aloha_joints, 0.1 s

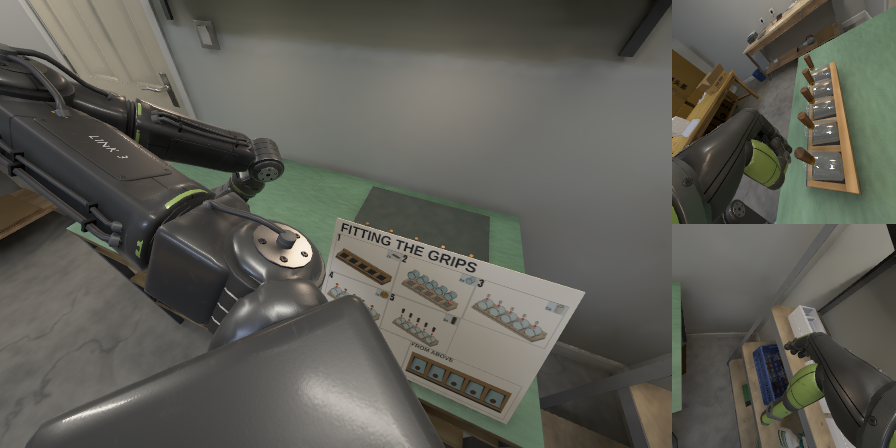R joints 123 40 -81 88 -93 97 -132, 505 -189 505, 0 0 -100, 100 0 0, 96, tips 15 -12 123, 21 106 124, 4 106 125, -13 107 122, -28 104 102. L joints 58 137 -91 130 73 -95 157, -14 570 179, -9 7 -99, 93 -35 -11, 0, tips 23 -45 82, 17 -49 125, 6 -43 76, -10 -40 68, -22 -39 60. Torso joints 445. Base. Head 66 46. Camera 53 75 615, 28 63 -72, 91 -41 0
[1.009, 2.394, -1.594, 2.269, 1.270, -1.666, 2.735, 0.00, 0.023, -0.045, 0.082, 0.017, -0.049, 0.125, 0.006, -0.043, 0.076, -0.010, -0.040, 0.068, -0.022, -0.039, 0.060, 2.152, 0.695, -1.410, 1.533, -1.624, 1.689, -2.310, 1.00, 0.015, -0.012, 0.123, 0.021, 0.106, 0.124, 0.004, 0.106, 0.125, -0.013, 0.107, 0.122, -0.028, 0.104, 0.102, 0.445, 0.000, 0.000, 0.000, 1.152, 0.804]

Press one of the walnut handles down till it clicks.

[1.010, 2.370, -1.624, 2.260, 1.254, -1.649, 2.757, 0.00, 0.021, -0.044, 0.080, 0.017, -0.047, 0.125, 0.006, -0.043, 0.075, -0.010, -0.040, 0.066, -0.022, -0.038, 0.060, 2.152, 0.695, -1.410, 1.533, -1.624, 1.689, -2.310, 1.00, 0.015, -0.012, 0.123, 0.021, 0.106, 0.124, 0.004, 0.106, 0.125, -0.013, 0.107, 0.122, -0.028, 0.104, 0.102, 0.445, 0.000, 0.000, 0.000, 1.150, 0.803]
